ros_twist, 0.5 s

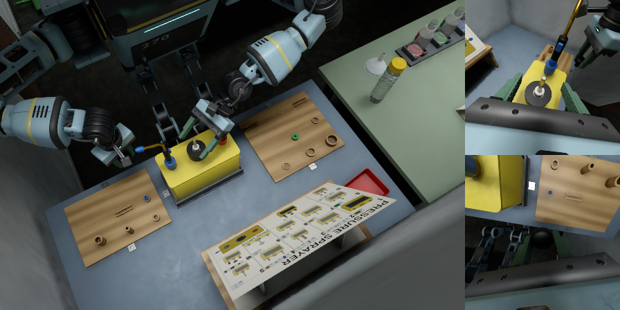R 377 -299 190, -1 2 -100, 38 -92 -2, 40. L 470 -106 251, 22 -81 -55, -97 -26 0, 78. Base. Camera 895 -215 1141, -35 20 -92, 49 87 0

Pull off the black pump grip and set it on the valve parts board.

right_twist: {linear: {x: 0.003, y: -0.046, z: -0.046}, angular: {x: 0.01, y: 0.01, z: -0.06}}
right_gripper: {position: 0.031}
left_twist: {linear: {x: 0.004, y: -0.003, z: 0.008}, angular: {x: 0.29, y: 0.05, z: -0.15}}
left_gripper: {position: 0.078}
cmd_vel: {linear: {x: 0.000, y: 0.000}, angular: {z: 0.000}}
